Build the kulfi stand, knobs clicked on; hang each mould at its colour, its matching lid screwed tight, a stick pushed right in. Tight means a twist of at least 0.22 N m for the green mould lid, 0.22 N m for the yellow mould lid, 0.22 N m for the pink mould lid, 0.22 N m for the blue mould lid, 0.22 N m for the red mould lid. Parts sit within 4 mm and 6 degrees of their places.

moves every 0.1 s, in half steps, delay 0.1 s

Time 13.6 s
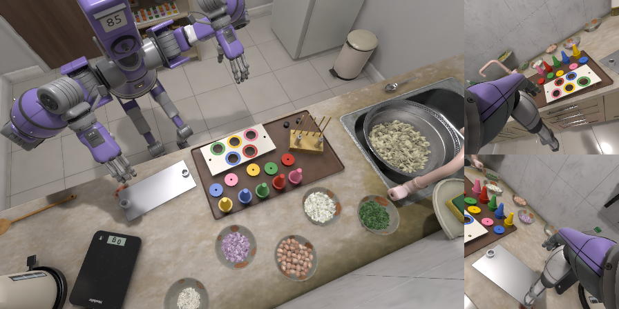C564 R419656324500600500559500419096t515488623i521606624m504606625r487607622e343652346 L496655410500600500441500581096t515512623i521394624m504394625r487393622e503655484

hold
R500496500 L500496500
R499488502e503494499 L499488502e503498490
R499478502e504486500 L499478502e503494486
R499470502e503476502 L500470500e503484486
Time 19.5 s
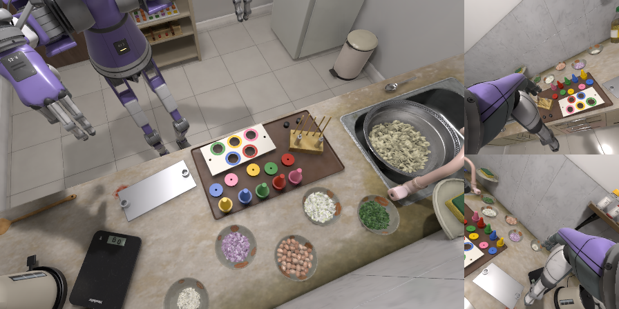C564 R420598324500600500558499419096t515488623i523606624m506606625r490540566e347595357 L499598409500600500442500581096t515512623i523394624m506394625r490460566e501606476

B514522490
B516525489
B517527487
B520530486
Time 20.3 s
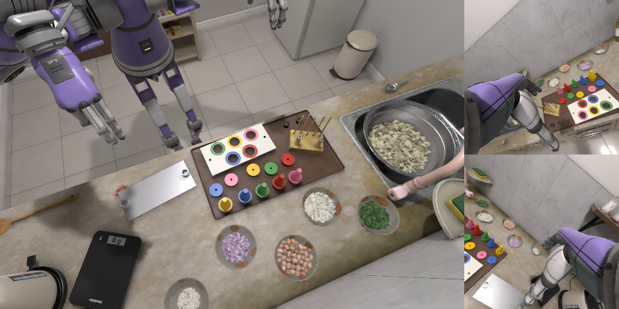C564 R437598322500600500552500415096t515488623i523606624m506606625r490540566e366595360 L521598401500600500448500585096t515512623i523394624m506394625r490460566e528606468

B525537482
B526538482
B526539482
B525539482
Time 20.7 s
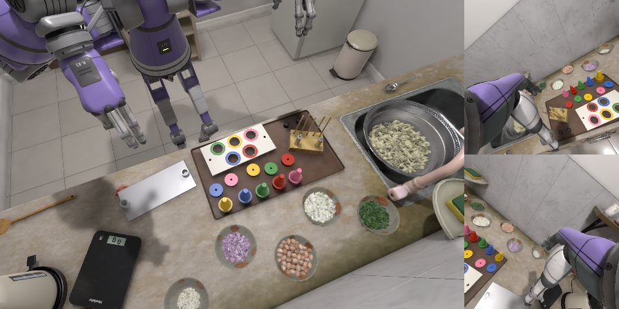C564 R448598319500600500548499412096t515488623i523606624m506606625r490540566e380595361 L537598394500600500453500588096t515512623i523394624m506394625r490460566e548606460

B524537482
B525537482
B524536483
B523535484
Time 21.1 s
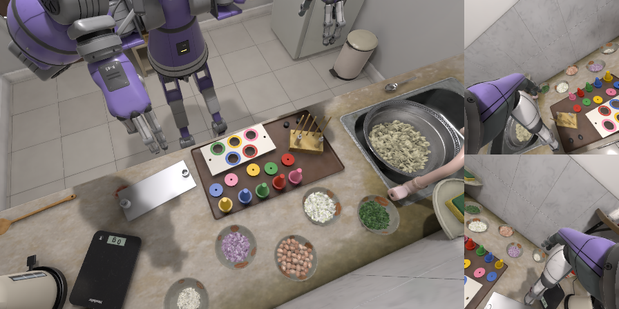C564 R460598317500600499543499410096t515488623i523606624m506606625r490540566e394595362 L552598387500600500458500591096t515512623i523394624m506394625r490460566e567606452

B521533485
B519530486
B518528486
B516525488
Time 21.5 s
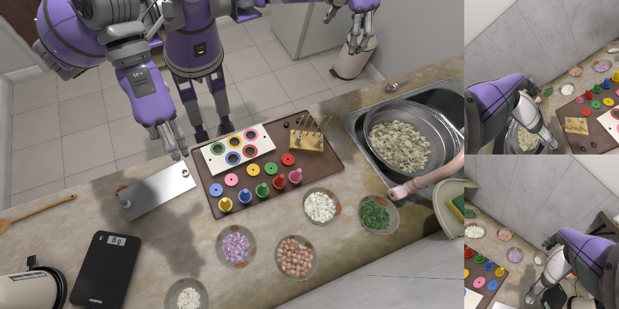C564 R471598313500600500538500408096t515488623i523606624m506606625r490540566e406595362 L566598379500600500462500592096t515512623i523394624m506394625r490460566e583606443

B515522490
B513519491
B510516492
B507512494
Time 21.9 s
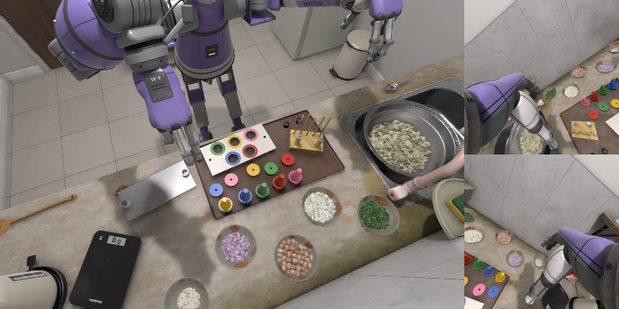C564 R477598311500600500535500406096t515488623i523606624m506606625r490540566e415595362 L575598373500600500465500594096t515512623i523394624m506394625r490460566e594606437

B505508496
B503505498
hold
hold
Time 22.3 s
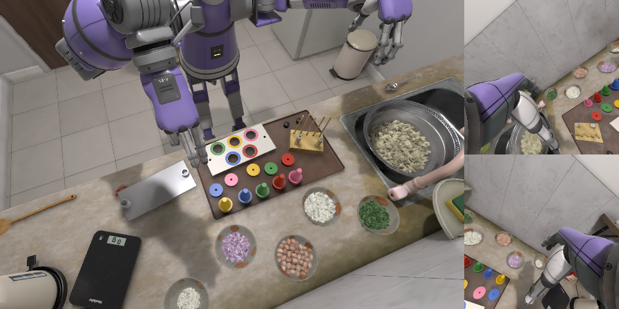C564 R480598310500600500534500406096t515488623i523606624m506606625r490540566e418595362 L578598371500600500466500594096t515512623i523394624m506394625r490460566e598606435

hold
R520514505504498493500t500504501i500493501m500496500 L521508491493502492500t500496501i500507501m500504500e509500521
R548530509506494485500t500510501i500487501m500490500 L549518479487504483500t500490501i500513501m500510500e518504545
R576546520513492477500t500511501i501486501m500488500 L579528471482506471500t500489501i501514501m500512500e523516557
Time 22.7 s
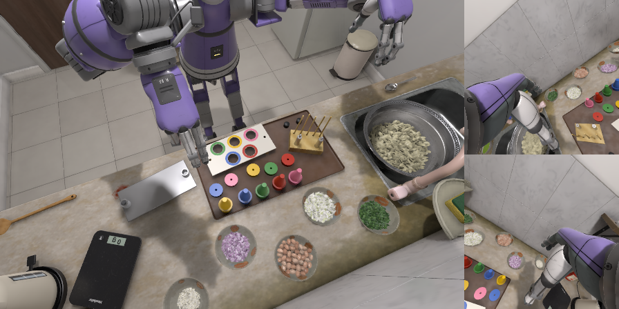C564 R481599310502600501535500406096t515489623i523603625m506605625r490540566e418595361 L580598370502600498467503594096t515511623i523397625m506395625r490460566e599606437

R590552531518490469500t500512500i501489500m500488500 L600532470478508458500t500488500i501511500m500512500e523530560
R596558541525492464500t500512500i500489500m500488500 L612534477481510445500t500488500i500504500m500512500e522544561
R596558550531492462500t500513500i500489500m500488500 L618532487482514434500t500494500i500504500m500505500
R592552560534492462500t500513500i500489500m500488500 L617522500489518422500t500495500i500504500m500505500
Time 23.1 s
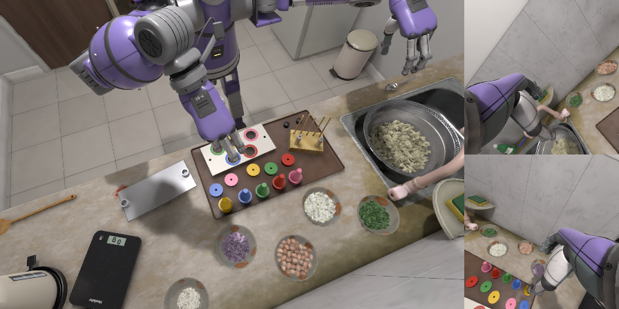C564 R500610317523596514541504409069t515504624i524586626m506590625r490540566e421604358 L601605364530594484476524594070t515496624i524412626m506410625r490460566e604611449

R587550569540494463500t500511500i500489500m500488500 L611518511495520412500t500495500i500503500m500502500
R584542578547496462500t500510500i500495500m500489500 L595508520502522404500t501482499i499507500m500508499r500500498
R581536583551498463500t500502500i500496500m500495500 L576500525509524399500t500496500i500502500m500502500r500500499
R575528591560500463500t500502500m500497500 L553492528516524396500t500504500i500499500r500500501
